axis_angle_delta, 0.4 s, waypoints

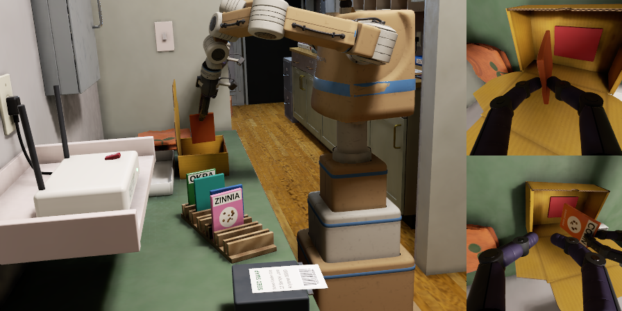R 439 -135 220, 22 31 -93, -6 95 30, 15, tips 0 -16 146, 0 16 147. L 490 2 176, 23 -42 -88, 1 90 -43, 4, tips 0 11 147, 0 -9 148. Base. Camera 513 1606 484, -7 -96 -27, -99 9 -6

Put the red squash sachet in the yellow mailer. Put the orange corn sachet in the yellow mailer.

right position: -0.1 0.0 0.1; rotation: 0.20 0.87 0.45 0.1; index: 0.0 0.0 0.0
left position: 0.5 -3.5 -7.0; rotation: -1.00 -0.02 0.05 9.8; gripper: 0.0; thumb: 0.0 -0.7 -0.3; index: 0.0 1.0 -0.4
base: 0.0 0.0 0.0
